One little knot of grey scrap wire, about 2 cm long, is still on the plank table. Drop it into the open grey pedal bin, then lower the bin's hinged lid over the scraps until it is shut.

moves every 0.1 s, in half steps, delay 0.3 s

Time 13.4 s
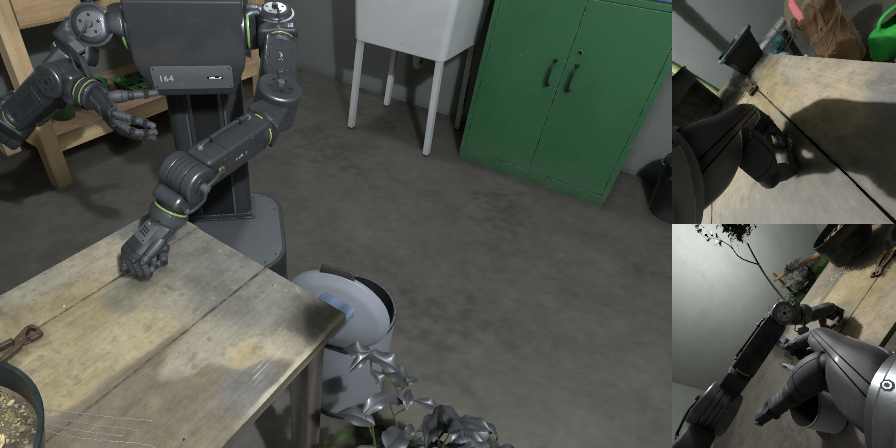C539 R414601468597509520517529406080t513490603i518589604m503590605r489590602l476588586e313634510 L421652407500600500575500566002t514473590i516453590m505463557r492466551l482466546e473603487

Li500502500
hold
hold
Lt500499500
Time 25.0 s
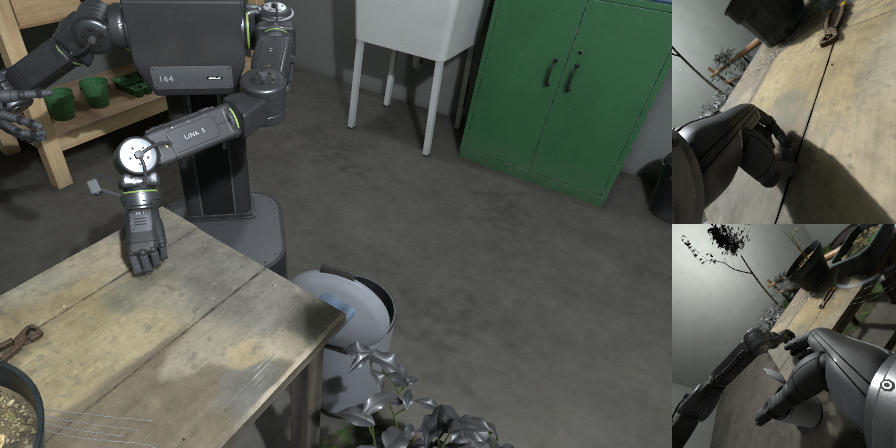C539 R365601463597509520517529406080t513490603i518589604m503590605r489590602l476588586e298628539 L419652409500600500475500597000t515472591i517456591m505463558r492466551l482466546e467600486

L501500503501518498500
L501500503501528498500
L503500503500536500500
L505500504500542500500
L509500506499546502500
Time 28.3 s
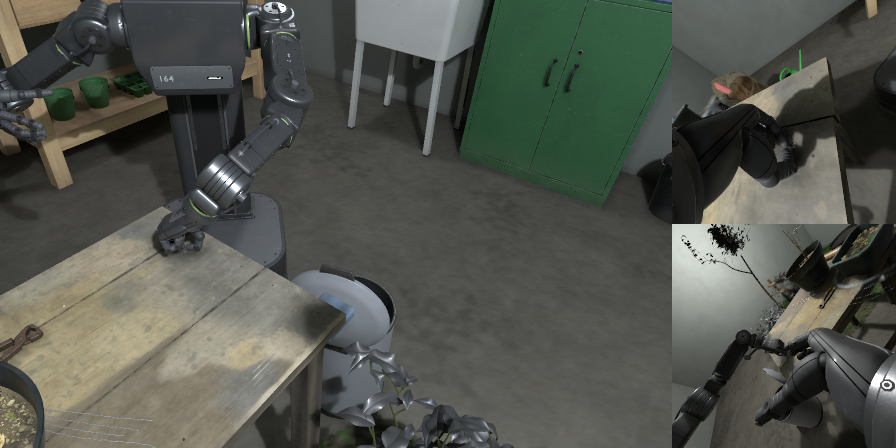C539 R365601463597509520517529406080t513490603i518589604m503590605r489590602l476588586e298628539 L433652422500600501599500485000t515472590i517456591m505463558r492466551l482466546e475602486

hold
hold
hold
hold
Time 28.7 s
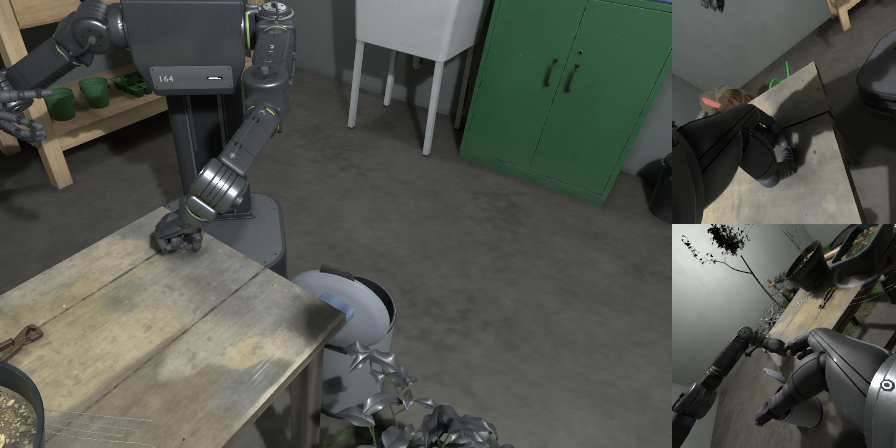C539 R365601463597509520517529406080t513490603i518589604m503590605r489590602l476588586e298628539 L433651422500600500597500477000t515471590i517456592m505463558r492466551l482466546e468597485

Lt501497499e491494501
Lt501499500i500501500
Lt500501500i500499500
hold
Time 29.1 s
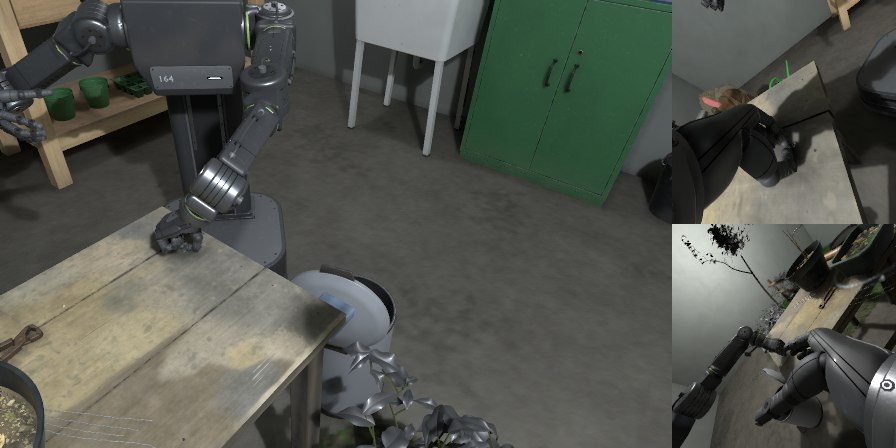C539 R365601463597509520517529406080t513490603i518589604m503590605r489590602l476588586e298628539 L433651422501600500597499477000t515471590i517456592m505463558r492466551l482466546e468596485

Lt500502500i500497500
Lt499506500i499491500m500500502r500500502l500500501
Lt499509500i498487500m500500503
Lm500500504l500500501
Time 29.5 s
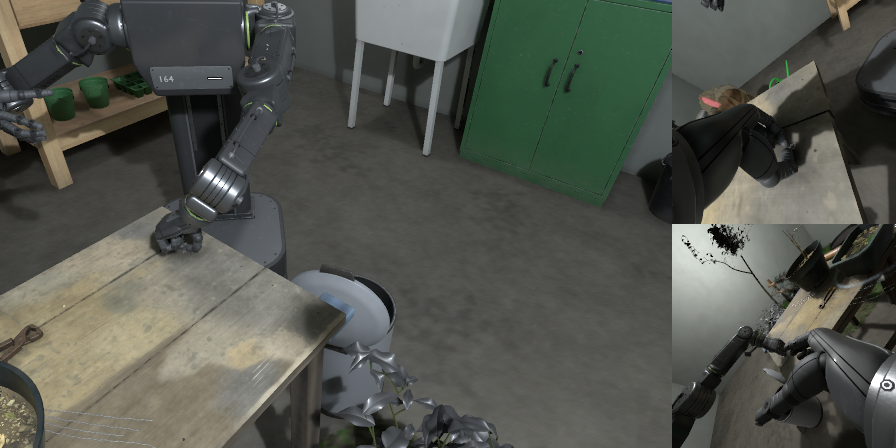C539 R365601463597509520517529406080t513490603i518589604m503590605r489590602l476588586e298628539 L433651422501600500597499477000t515472590i517455592m505463558r492466551l482466546e467596485

Lt500503500r500500502l500500501
Ll500500501
Lr500501502l501501503
hold
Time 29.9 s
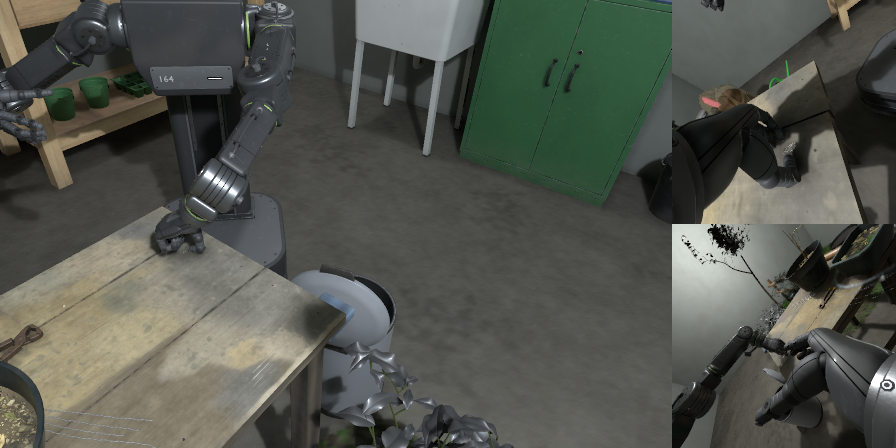C539 R365601463597509520517529406080t513490603i518589604m503590605r489590602l476588586e298628539 L433651422501600500597499477015t514480590i515442592m505463562r492466554l482466547e467596485

hold
L502486505500496500500
L502466505502492501500
L507460505506472502500
L511466504511448504500
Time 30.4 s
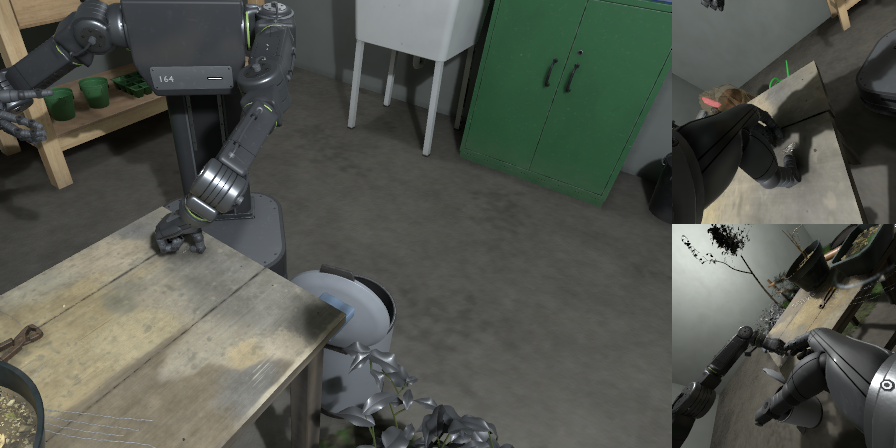C539 R365601463597509520517529406080t513490603i518589604m503590605r489590602l476588586e298628539 L433651422501600500597499477015t514480590i515442592m505463562r492467555l483467550e468595485

L515478506517422505500
L517484507519408505500
L517486507521398506500
L514486508519396507500
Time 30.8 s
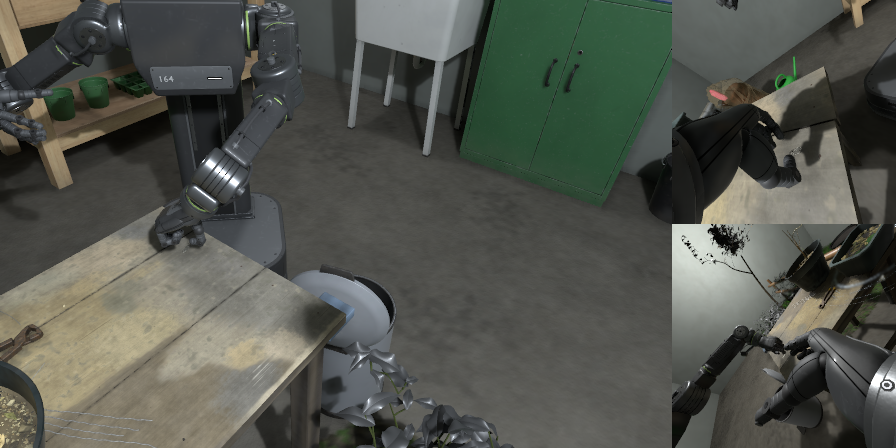C539 R365601463597509520517529406080t513490603i518589604m503590605r489590602l476588586e298628539 L434646422500600504600500494015t514480590i515442592m505463562r492467555l483467550e481590486

L511490511514394508500e566432528
L504494512507394505500e532400523
L499496514503398503500e495380517
L494498515501406503500
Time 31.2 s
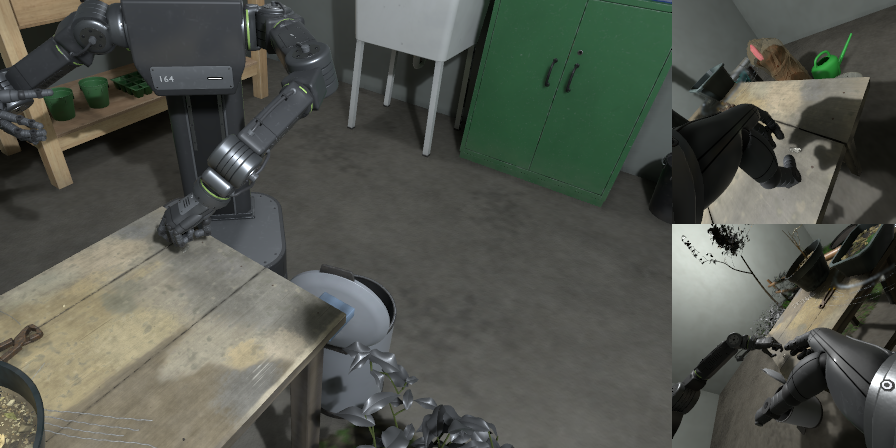C539 R365601463597509520517529406080t513490603i518589604m503590605r489590602l476588586e298628539 L436644423493599513588500548015t514480590i515442592m505463562r492467555l483467550e496583491

L497498514500414504500e406366509
L500496511499426502500e409398507
L501496509499436502500e431436505
L500496506500444500500e464472503
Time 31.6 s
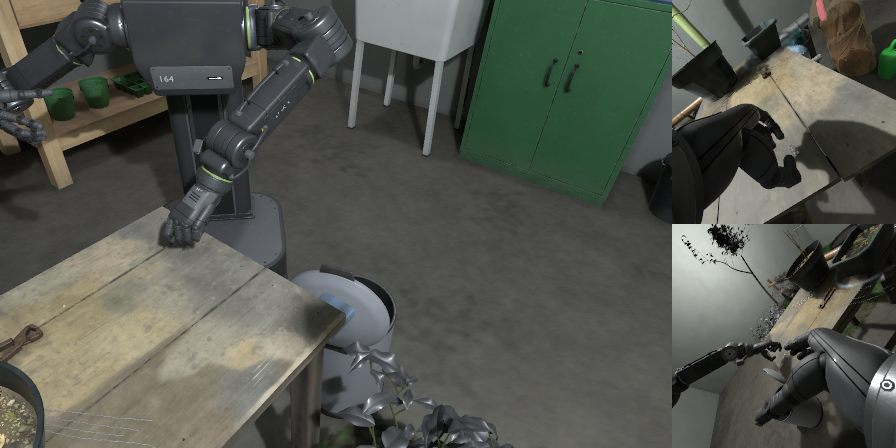C539 R365601463597509520517529406080t513490603i518589604m503590605r489590602l476588586e298628539 L435644425486599509550499587015t514480590i515442592m505463562r492467555l483467550e491562493

L496498505500446500500e491500496
L492498503498432499500e510526491
L490498505497416501500e515550482
L489496502497400501500e508570475
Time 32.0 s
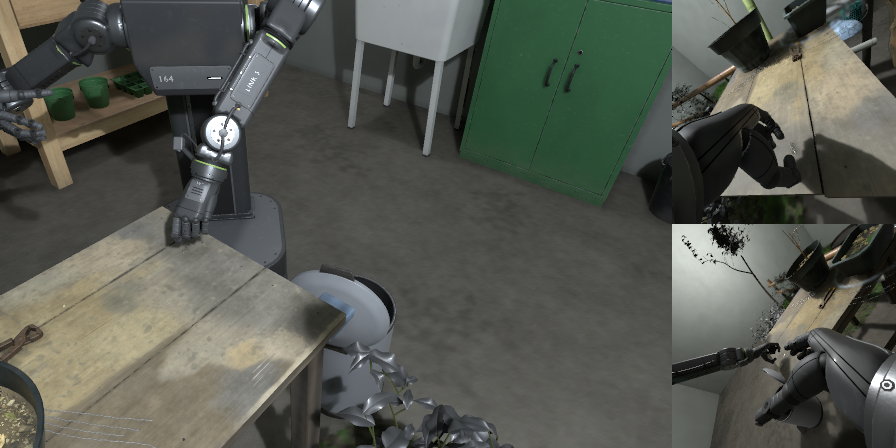C539 R365601463597509520517529406080t513490603i518589604m503590605r489590602l476588586e298628539 L435644426483598504516499599015t514480590i515442592m505463562r492467555l483467550e483554494

L488496504497394501500e490580470
L489496502500392500500e459570469
L489498502500392500500e425546473
L489500500501392498500e401530479
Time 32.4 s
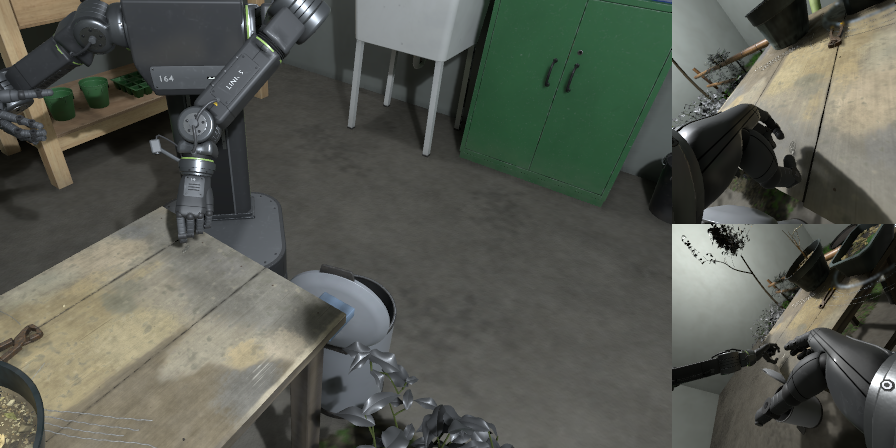C539 R365601463597509520517529406080t513490603i518589604m503590605r489590602l476588586e298628539 L433644426483598495471499596015t514480590i515442592m505463562r492467555l483467550e485563491

L487500499501394498500e388524484
L489502500501400498500e378514493
L489500500501412498500e374502504
L490498498500428500500e382496512
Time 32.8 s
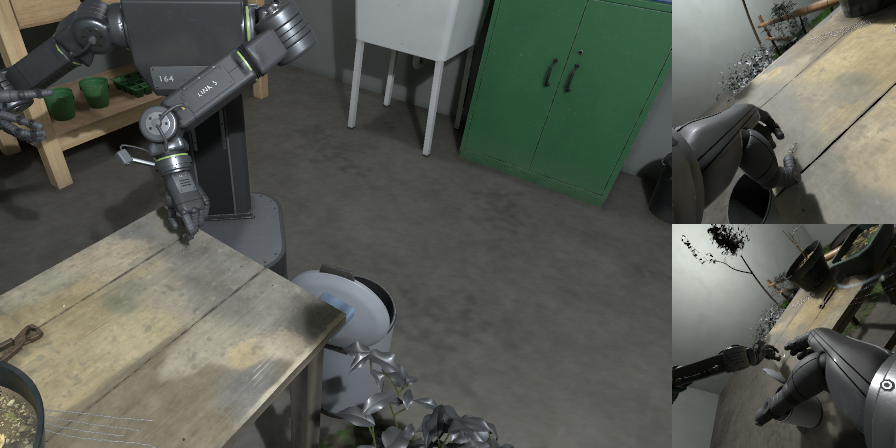C539 R365601463597509520517529406080t513490603i518589604m503590605r489590602l476588586e298628539 L432644425488598487422500563015t514480590i515442592m505463562r492467555l483467550e472569487

L492494499500446500500e402498513
L494494500497466501500e436502509
hold
L499498502500494500500
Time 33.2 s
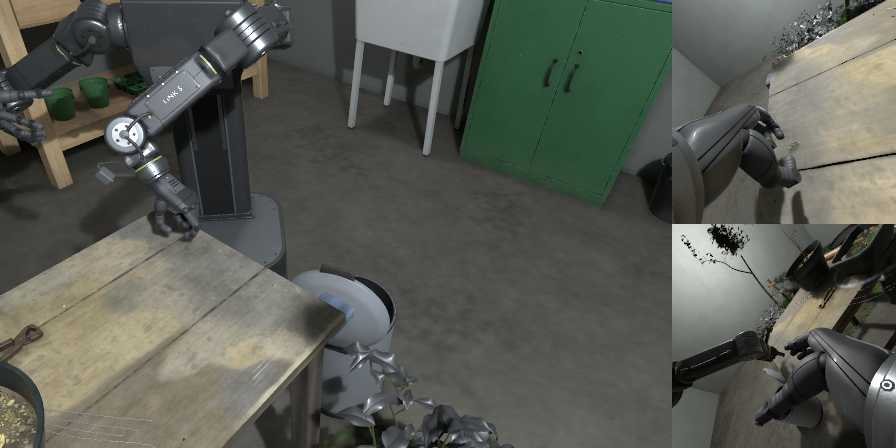C539 R365601463597509520517529406080t513490603i518589604m503590605r489590602l476588586e298628539 L431644425496599484402500520015t514480590i515442592m505463562r492467555l483467550e454569488

hold
hold
hold
hold
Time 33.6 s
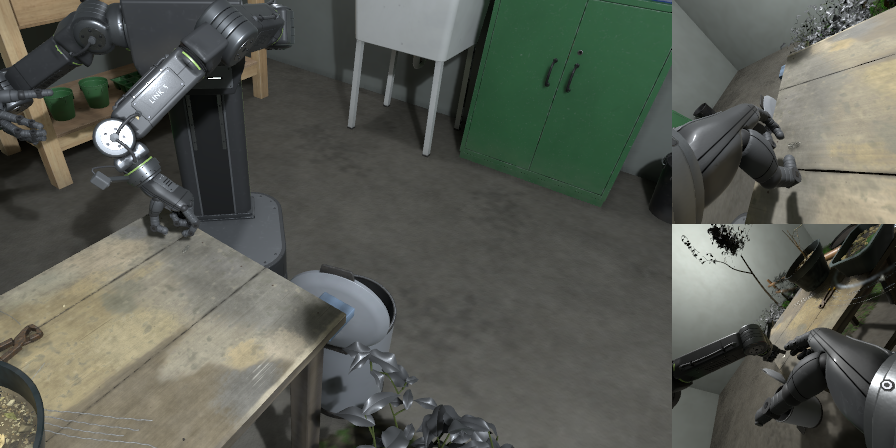C539 R365601463597509520517529406080t513490603i518589604m503590605r489590602l476588586e298628539 L430644424498598483400500510015t514480590i515442592m505463562r492467555l483467550e450570488

L504502500500502500500
L506506500500504500500
L509510499
L509512499498506499500
L509512499500506500500
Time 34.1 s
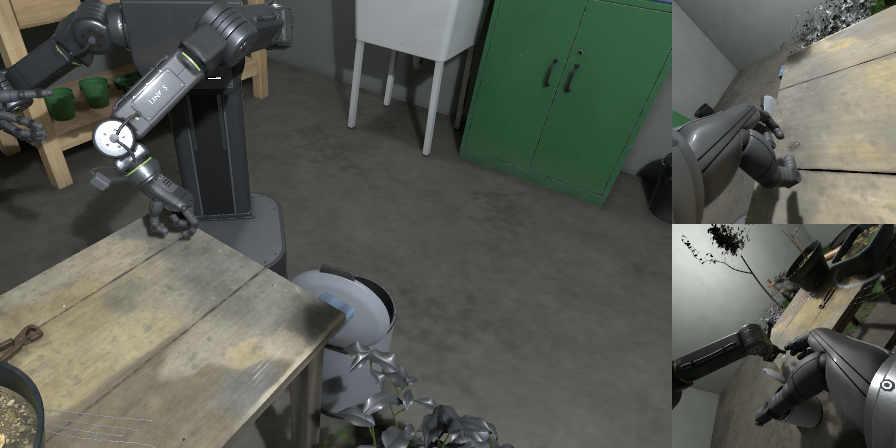C539 R365601463597509520517529406080t513490603i518589604m503590605r489590602l476588586e298628539 L430644424498599483401500510015t514480590i515442592m505463562r492467555l483467550e450570488

L509512499500506500500e514510497
L509512499499506502500e517512494
L509512499499506502500e517512494
L508512501499506502500e515510495
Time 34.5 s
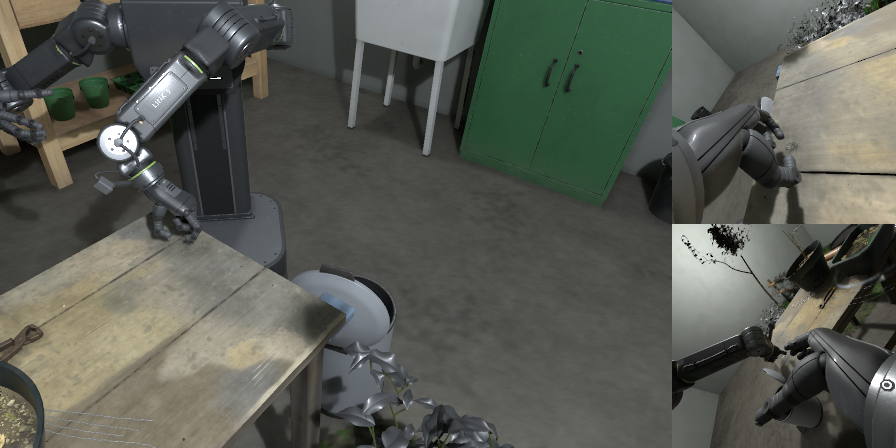C539 R365601463597509520517529406080t513490603i518589604m503590605r489590602l476588586e298628539 L431646424498599483401500513015t514480590i515442592m505463562r492467555l483467550e451571488

L508512501500506500500e511508498
L509512499500508500500e511514494
L509512499e512512496
L509512499500506500500e511510498
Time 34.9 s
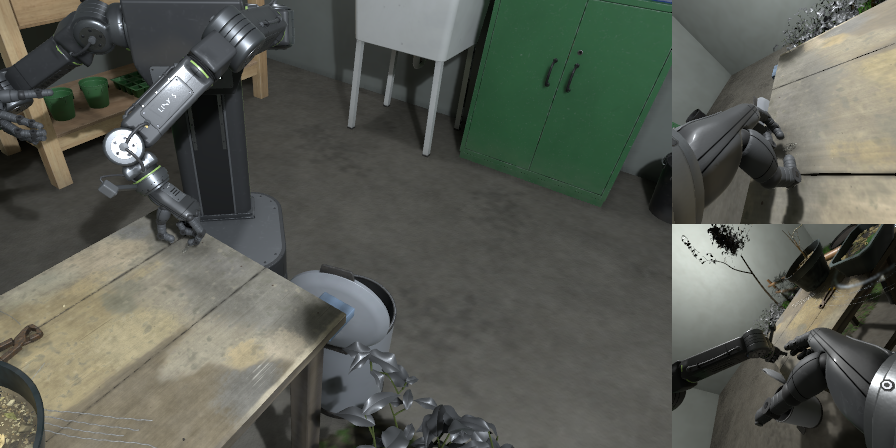C539 R365601463597509520517529406080t513490603i518589604m503590605r489590602l476588586e298628539 L432649423497599483401499517015t514480590i515442592m505463562r492467555l483467550e454572487

L506512500500506500500e508512497
L506510500e511512498
L504508501e510514497
L504506501e510518495
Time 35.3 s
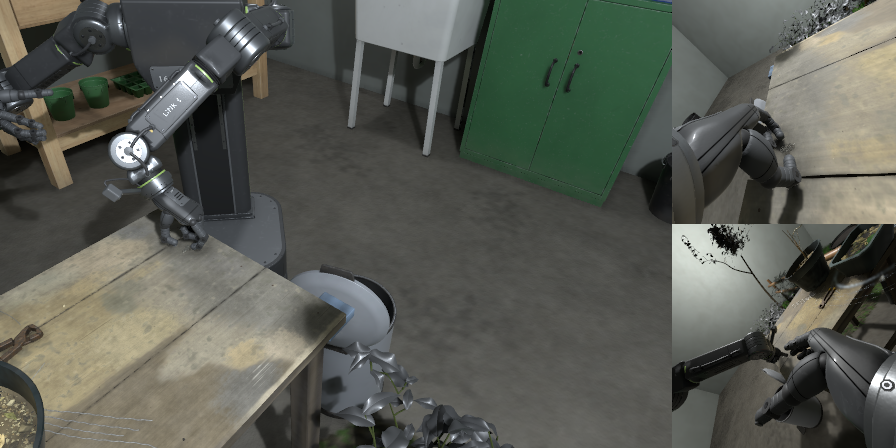C539 R365601463597509520517529406080t513490603i518589604m503590605r489590602l476588586e298628539 L434651423496599484402500520015t514480590i515442592m505463562r492467555l483467550e456573486

L502506501e508518497
L502508501i499499500e508520497
L501498503e498502499
hold
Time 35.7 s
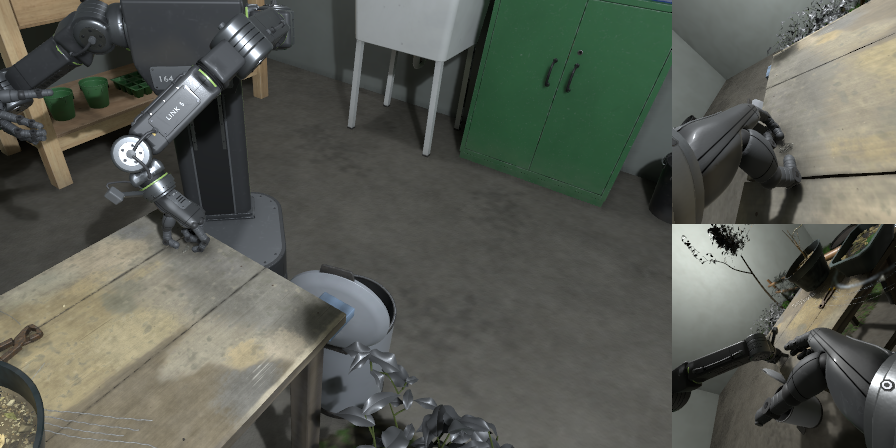C539 R365601463597509520517529406080t513490603i518589604m503590605r489590602l476588586e298628539 L434652423496599484402500521014t514480590i515442591m505463562r492467555l483467550e458575486

hold
Lt499500501
hold
hold
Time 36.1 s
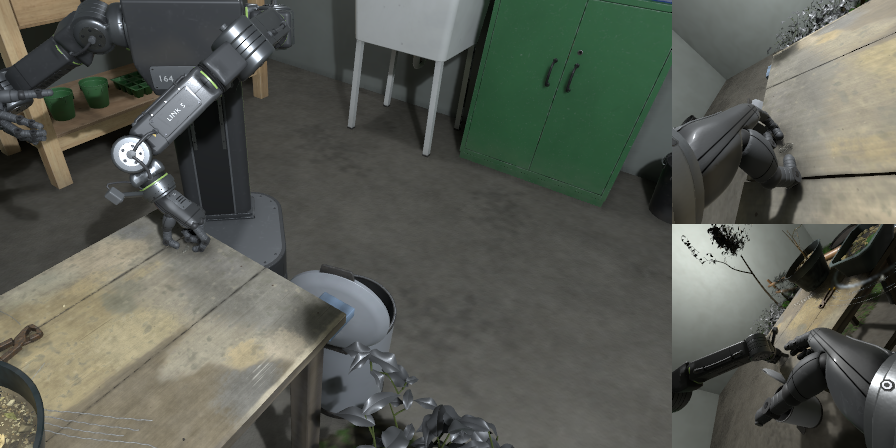C539 R365601463597509520517529406080t513490603i518589604m503590605r489590602l476588586e298628539 L434652423496599484402500521015t514480590i514442591m505463562r492467555l483467550e458575486

hold
L500500500
L501502498
hold
Lt501501500
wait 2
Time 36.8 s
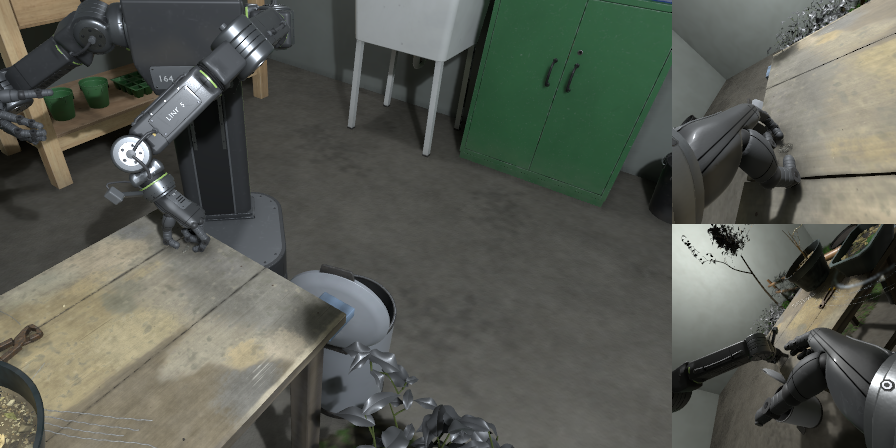C539 R365601463597509520517529406080t513490603i518589604m503590605r489590602l476588586e298628539 L434652423496599484402500521015t513480591i514441592m505463562r492467555l483467550e458576486

hold
Lt501496500i501504500
hold
L502502501t500496500i500505500
Li500504500
L502502501t500498501i500504501
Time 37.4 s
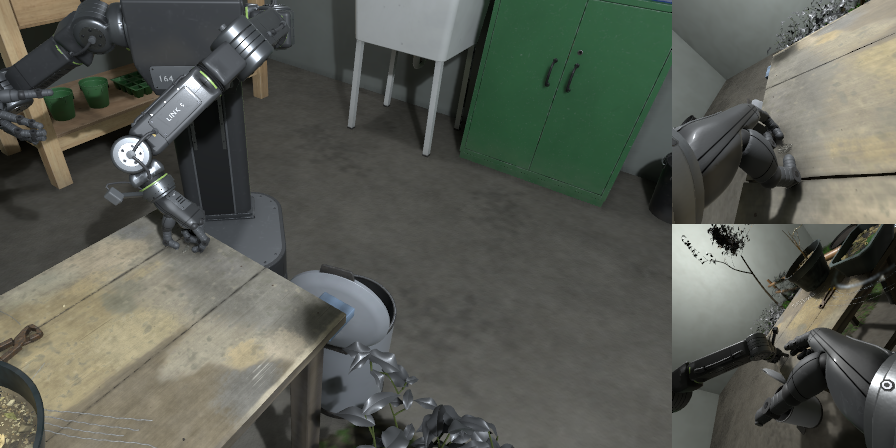C539 R365601463597509520517529406080t513490603i518589604m503590605r489590602l476588586e298628539 L434652422496599484402500521011t514478590i515444591m505463562r492467555l483467550e458576486

Lt500498501i500504501
Lt500497500i500504500
Lt500497500i501505500
Lt500497500i501505500
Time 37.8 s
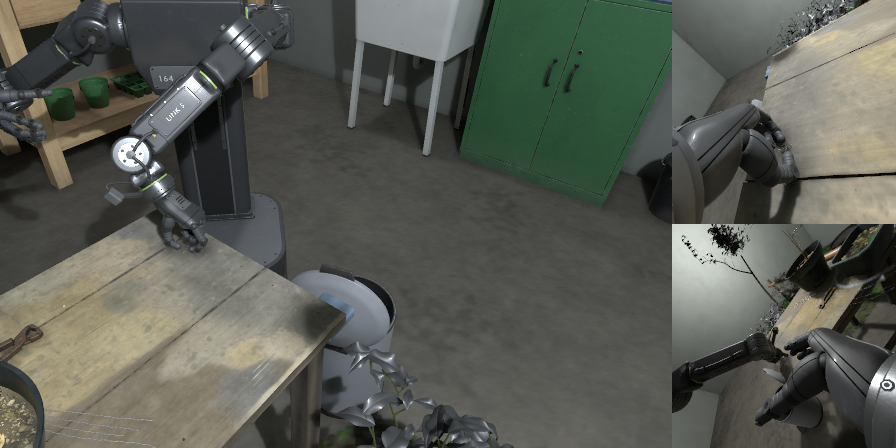C539 R365601463597509520517529406080t513490603i518589604m503590605r489590602l476588586e298628539 L434652422496599484402500521006t515475590i515449592m505463562r492467555l483467550e458576486

Lt500497501i501504501
Li500504500
Lt500497500i500503500
Lt500501500i499500500
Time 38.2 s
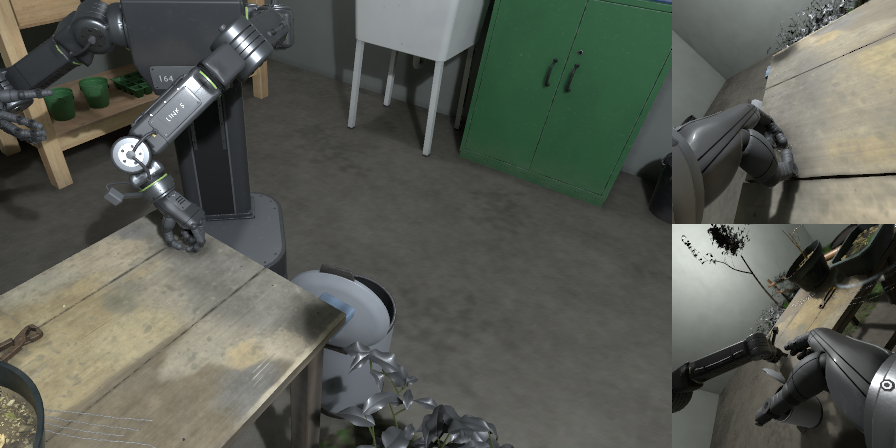C539 R365601463597509520517529406080t513490603i518589604m503590605r489590602l476588586e298628539 L434652422496599484402500521000t515472590i516454591m505463562r492467555l483467550e458576486

Lt500498499i500502499l500500499
Lt501496498i501504498m500500497r500500498l500500498
hold
Lt500496499m500500497r500500497l500500498
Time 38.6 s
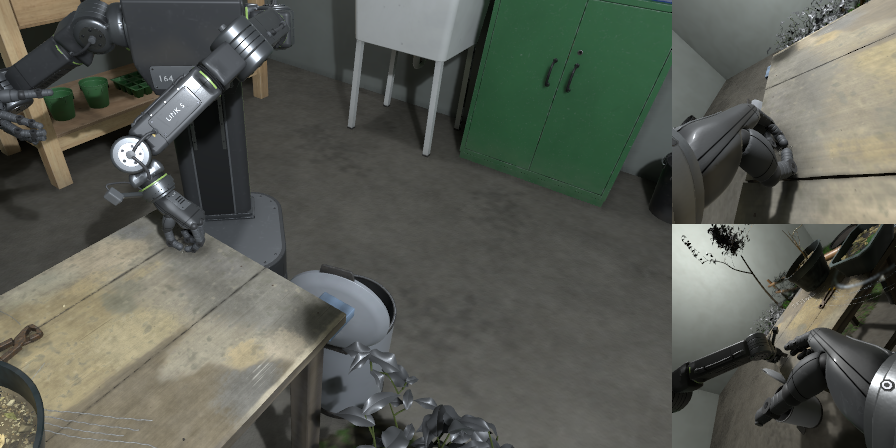C539 R365601463597509520517529406080t513490603i518589604m503590605r489590602l476588586e298628539 L434652422496599484402500521000t515471590i516455591m505463562r492467555l483467550e458576486

Lm500500497l500500498
hold
Lm500500497r500500498l500500498
hold
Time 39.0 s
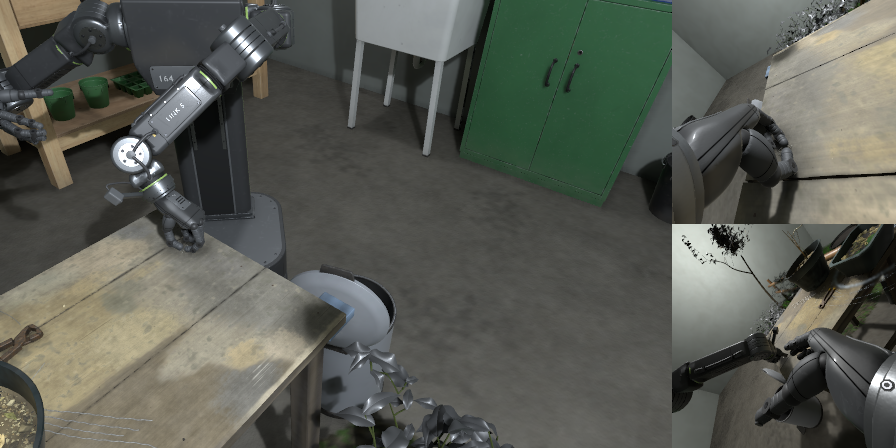C539 R365601463597509520517529406080t513490603i518589604m503590605r489590602l476588586e298628539 L434652422496599484402500521000t515471590i516456591m505463558r492467552l482467547e458576486

hold
L502492501m500499499r499499498l500499499
L502486501
L502480501
L501474503
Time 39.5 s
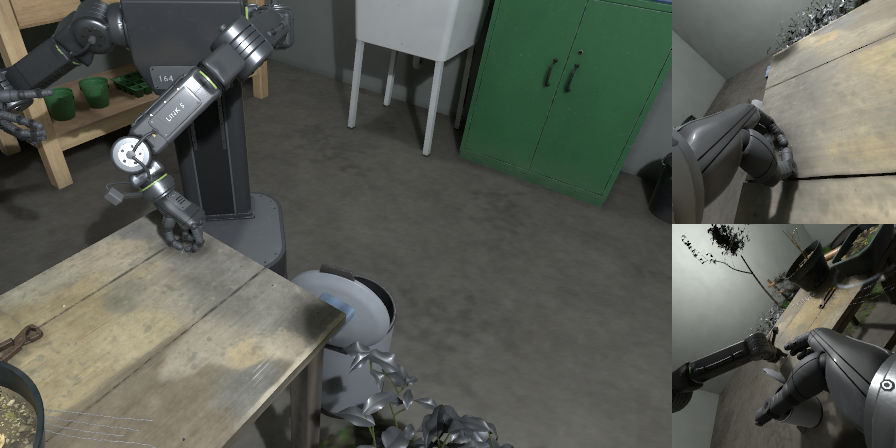C539 R365601463597509520517529406080t513490603i518589604m503590605r489590602l476588586e298628539 L434652422496599484402500521000t515471590i516456592m505463555r492467550l482467545e458576486

L501472503
L501470503
L501468503
L503468503
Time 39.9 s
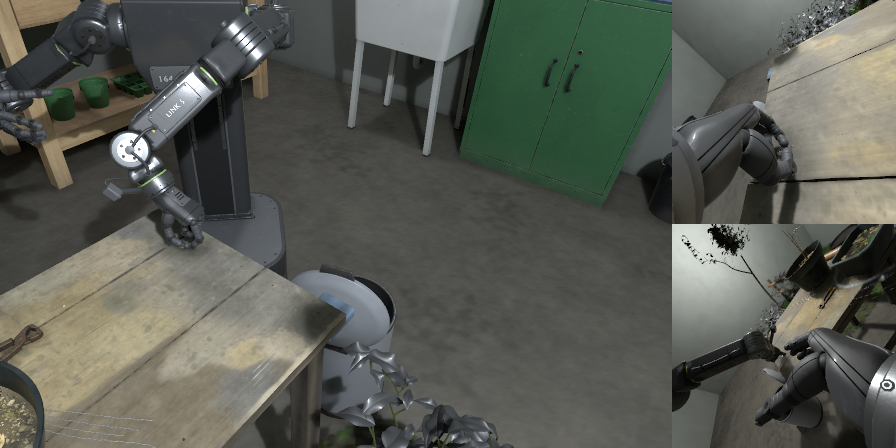C539 R365601463597509520517529406080t513490603i518589604m503590605r489590602l476588586e298628539 L434649422496599484402500521000t515471590i516456592m505462554r491466549l482466545e458574486

L501468503e498478506
L502470501
L502478501
hold
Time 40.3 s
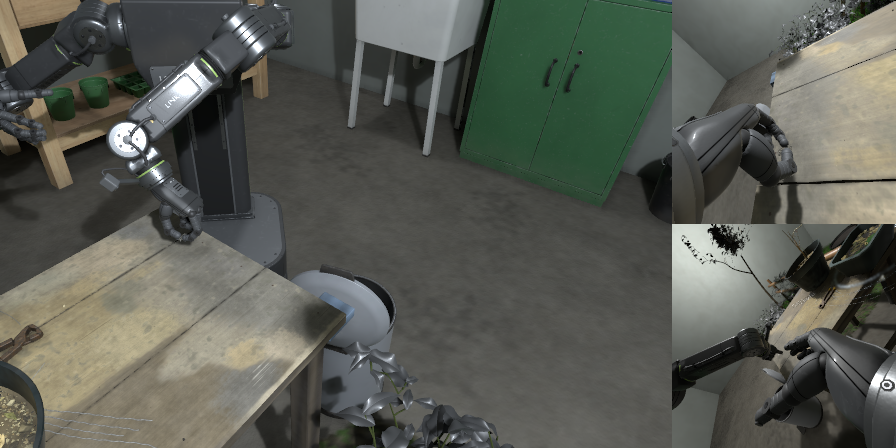C539 R365601463597509520517529406080t513490603i518589604m503590605r489590602l476588586e298628539 L434644422496599484402500521000t515471591i516456592m505462554r491466549l482466545e459571487

hold
hold
hold
L501498503498504499500
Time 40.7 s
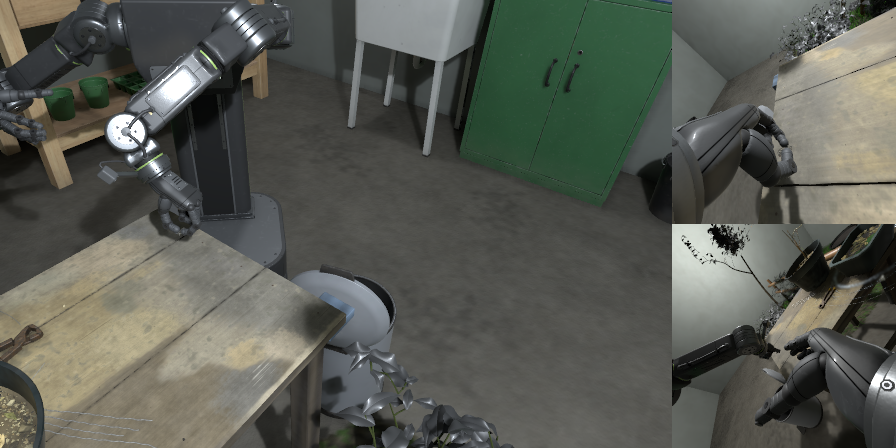C539 R365601463597509520517529406080t513490603i518589604m503590605r489590602l476588586e298628539 L434641422496599484402500521000t515471591i516456592m505462554r491466549l482466545e459569487

L501498503496508499500
L502498501495514496500e513498501
L504496501495518496500
L504496501496524494500e529502498
L502496501494530493500e535502499
L502496501492534493500e541504499
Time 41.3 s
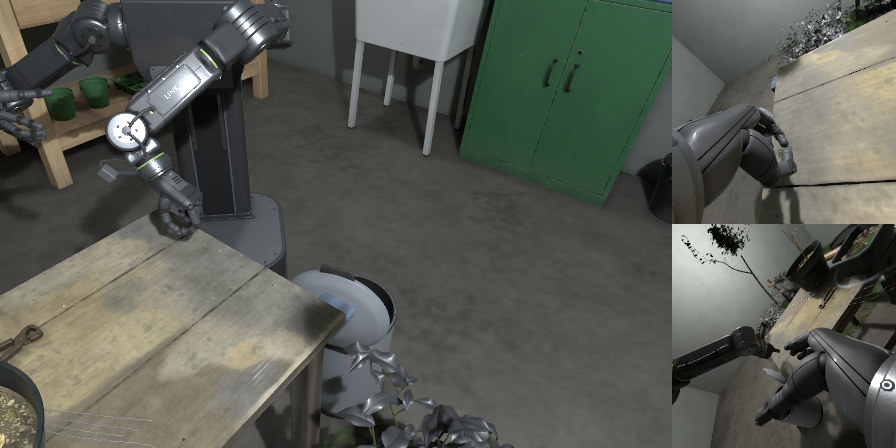C539 R365601463597509520517529406080t513490603i518589604m503590605r489590602l476588586e298628539 L434641422497598482403501526000t515471591i516456592m505462554r491466549l482466545e460568487

L502496501490538492500t500497498i500503498r500499500e543502500
L502494501490540492500t500498499m500501501
L504494501490540492500m500501502r500499501l500500501
L504494501490540492500
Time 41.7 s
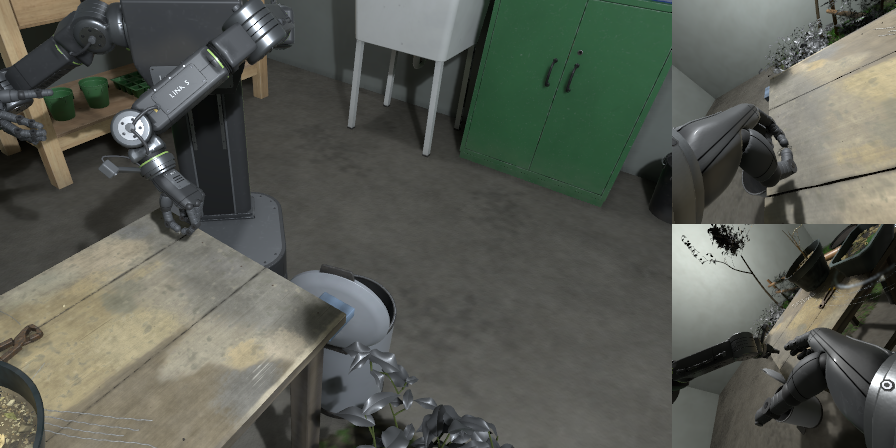C539 R365601463597509520517529406080t513490603i518589604m503590605r489590602l476588586e298628539 L434641422497598480409506541000t514471591i516456592m505462554r491466549l482466545e466568487

L504494501490540492500r500500501
L504494501490540492500
L504494501490542492500t501497499e536492506
L504494501490542492500e545504505
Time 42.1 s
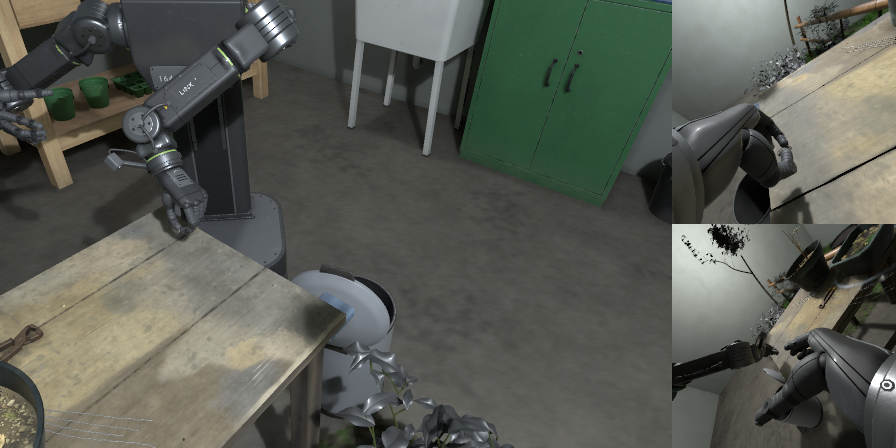C539 R365601463597509520517529406080t513490603i518589604m503590605r489590602l476588586e298628539 L435640422497597475421513560000t514471590i516456592m506463556r491465550l482466545e472565488

L504496500490542492500e554516504
L504496500492538493500i500502499e554522504
L504494500492536493500t500497499m500500501e552526503
L504494501492532493500e548528504
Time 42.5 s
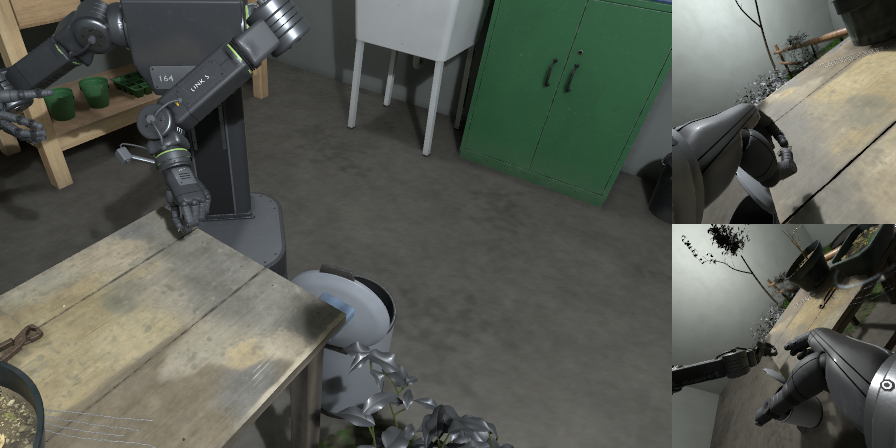C539 R365601463597509520517529406080t513490603i518589604m503590605r489590602l476588586e298628539 L435639421495596471438520575000t515471591i516456592m506463556r492465550l482466546e478565489

L504496501491528494500
L504496500493522495500
L502498501495518496500
hold
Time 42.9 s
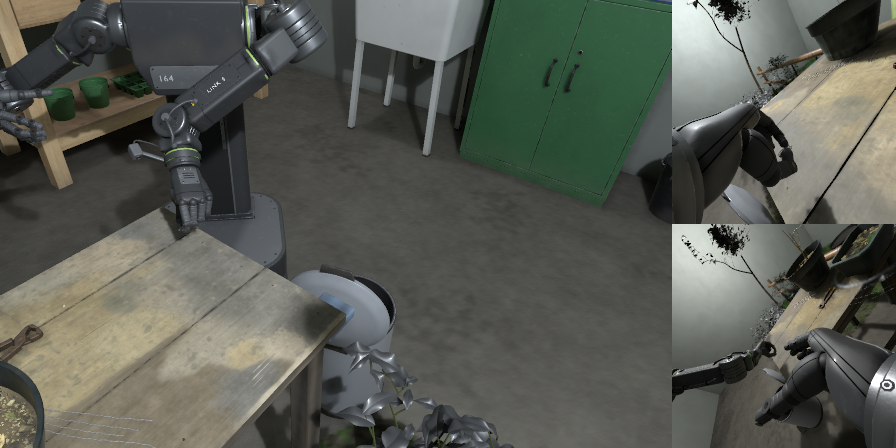C539 R365601463597509520517529406080t513490603i518589604m503590605r489590602l476588586e298628539 L435638421494595468455526585000t515471591i516456592m506464557r492465550l482466546e487569490

L501498503498506499500
hold
hold
hold
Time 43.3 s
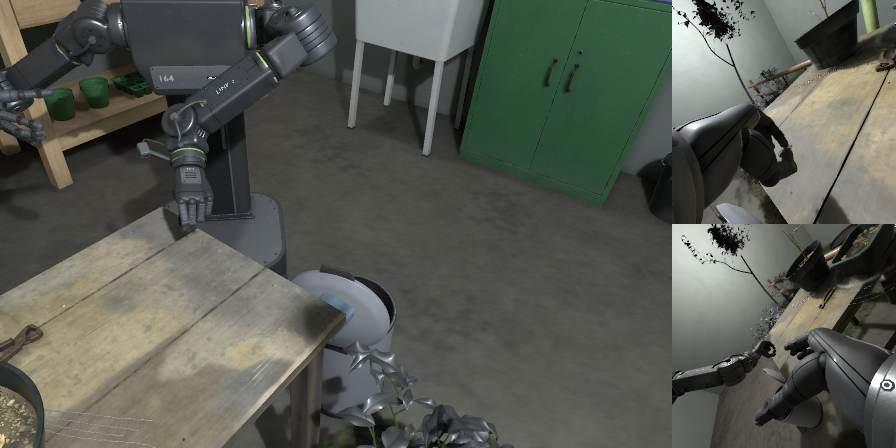C539 R365601463597509520517529406080t513490603i518589604m503590605r489590602l476588586e298628539 L435638421493594466463529588000t515471591i516456592m506464557r492465550l482466546e489569490

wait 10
L510492506500504500500
L521484512499508497500
L534476522500514496500
L545468528498518493500
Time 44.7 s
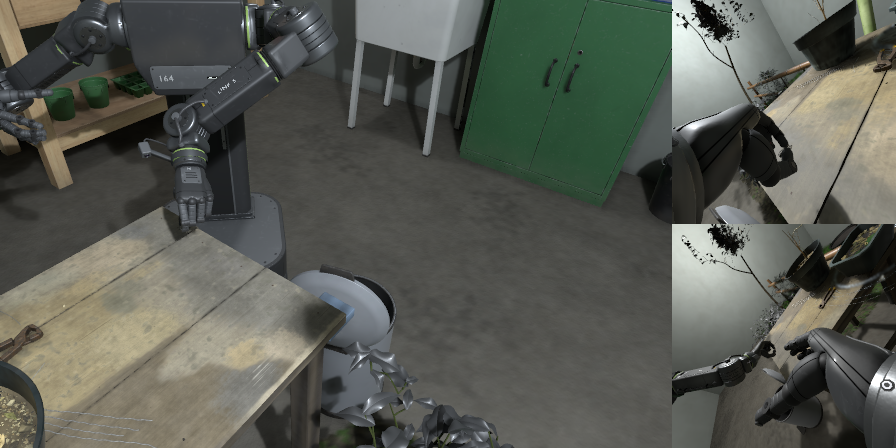C539 R365601463597509520517529406080t513490603i518589604m503590605r489590602l476588586e298628539 L435638421492594466464529589000t515471591i516456592m506464557r492465550l482466546e489569490

L559462536497524490500e569462544
L571458543498528489500e590470556
L583460552498534484500e606486569
L591466557499536480500e624504585
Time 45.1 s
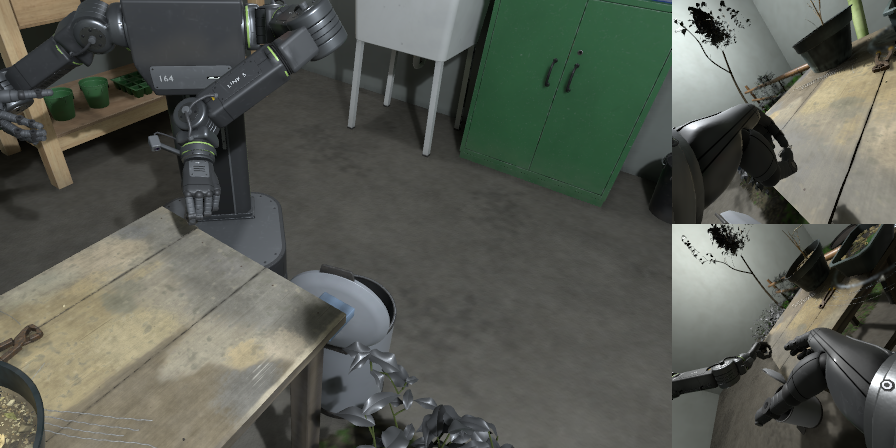C539 R365601463597509520517529406080t513490603i518589604m503590605r489590602l476588586e298628539 L441634424492594466471531591000t515471591i516456592m506464557r492465550l482466546e498565495

L597476559498538478500t499497498i501503498e619518592
L597488559499538476500t499496498i501504498m500500499e614532598
L595502559498536473500t499495498i501505498r500500499l501500499e601544598
L591514557498536471500m500499498e591554598
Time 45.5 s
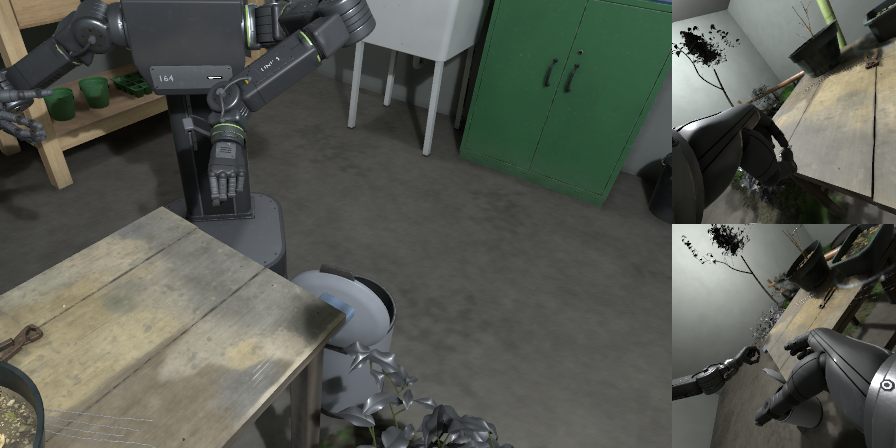C539 R365601463597509520517529406080t513490603i518589604m503590605r489590602l476588586e298628539 L454628432495594466491534594000t515471591i516456592m506464557r492465550l482466546e515564507

L590524556499534470500r500499498e578554597
L590530556497534469500e568552600
L590534556497532469500e558548600
L587536558497532469500t500496498i500503498e550552603
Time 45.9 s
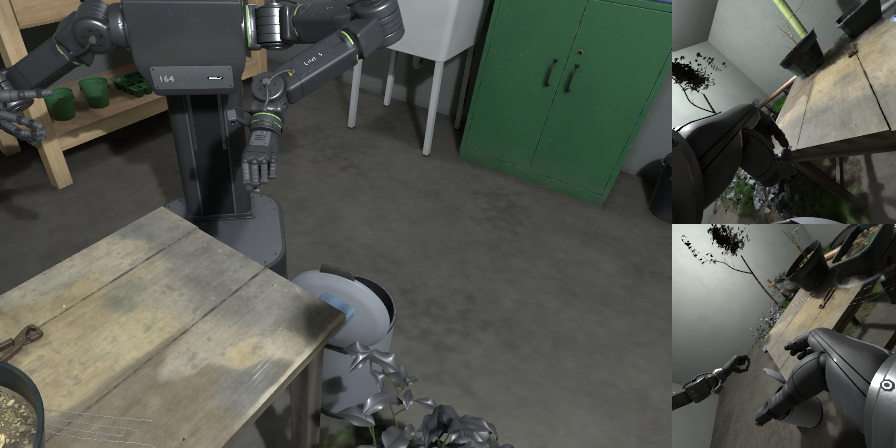C539 R365601463597509520517529406080t513490603i518589604m503590605r489590602l476588586e298628539 L469629441501594465515534593000t514471591i516456592m506463555r492465549l482466545e531571523

L587536558497532469500t500497498m500500501r500500501e542552607
L588540556498532467500l500500501e533548603
L590548556499532470500m500501502r500501502e525544602
L588562556499532470500e518540591
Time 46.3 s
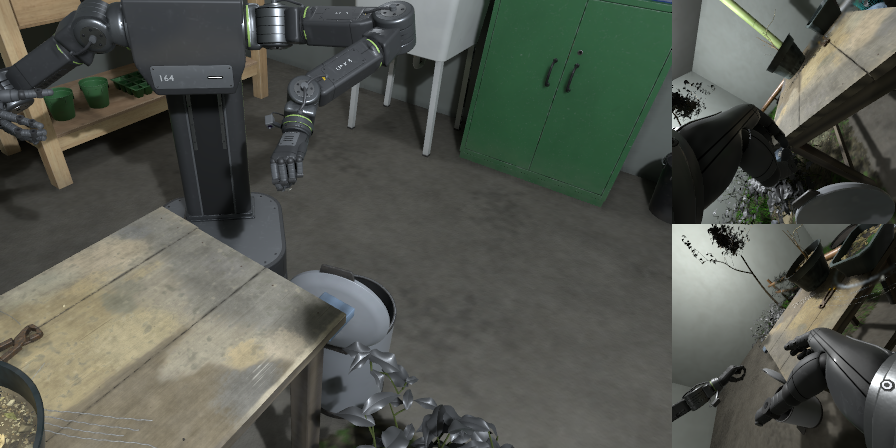C539 R365601463597509520517529406080t513490603i518589604m503590605r489590602l476588586e298628539 L483634450511592462538531587000t514471591i516456592m506463555r492464549l482466545e540579539

L583578552499528474500e509536576
L574594546498524478500
L563606537498516482500
L550616530499512487500
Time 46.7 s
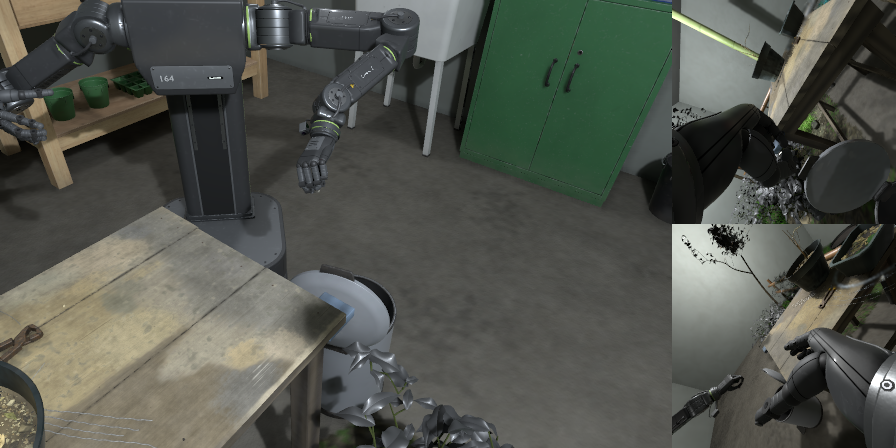C539 R365601463597509520517529406080t513490603i518589604m503590605r489590602l476588586e298628539 L498642458519589459557524578000t514471591i516456592m506464557r492465550l482466546e543586555

L537622525
L528626522
L521628517501502498500
L519628516
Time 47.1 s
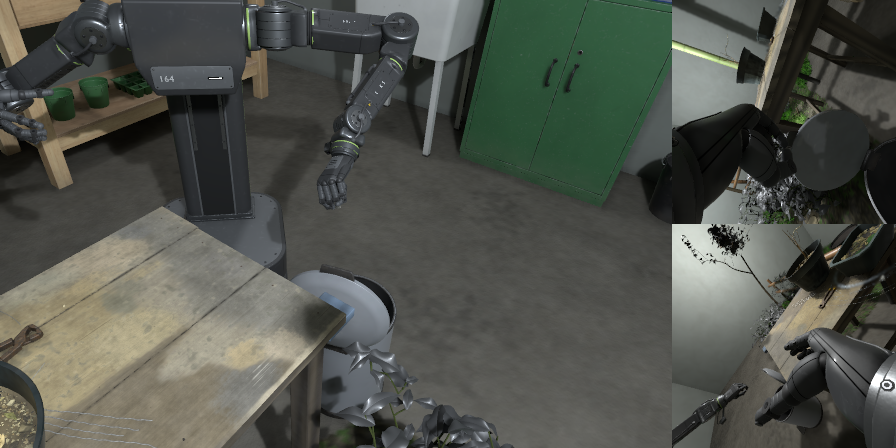C539 R365601463597509520517529406080t513490603i518589604m503590605r489590602l476588586e298628539 L508659464524586456566519572000t514471591i516456592m506464557r492465551l482466546e543591558

L518630515i501504498
L519630516t501496498m500499499r500500499
L519630516t501495498r500499499l500500499
L519628516i501505497m500499498r500499498e463612511
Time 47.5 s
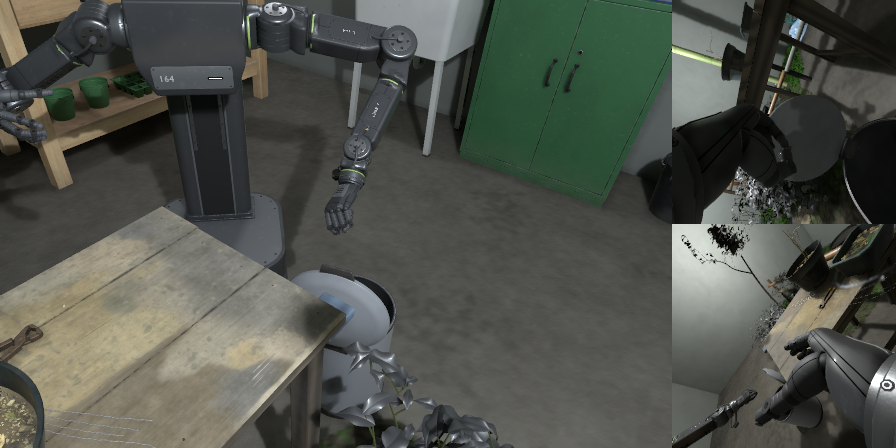C539 R365601463597509520517529406080t513490603i518589604m503590605r489590602l476588586e298628539 L512680466524586456568518572000t514471591i516456592m506464557r492465551l482466546e542600554

L521624517e460602508
L521616517e463578490
L518602515m500500499l500499499
L513588510
